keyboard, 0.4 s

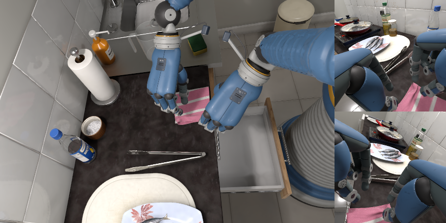R -105 773 450, 14 98 -13, -45 -5 -89, 8, tips 26 51 198, 29 99 200, 11 70 120, -18 64 107. L -14 774 402, -35 91 22, 49 -2 87, 8, tips 27 -51 198, 29 -99 200, 10 -70 120, -18 -65 107. Camera 1774, -18 86 48, 98 20 0

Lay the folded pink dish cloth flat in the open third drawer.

R> d18 r1 w38 k6 e19 L> a4 r2 w11 k5 e19 j4
